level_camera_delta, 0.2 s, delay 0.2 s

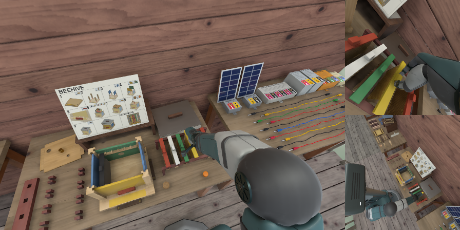R 100 723 376, 13 99 4, -29 0 96, 8, tips 15 30 124, 15 61 125, 7 44 65. Base. Head 70 53. Camera 873, 0 80 61, 100 0 0

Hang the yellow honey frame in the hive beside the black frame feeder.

R501417502500500500492t501516495i502484495m500500498 B500500500
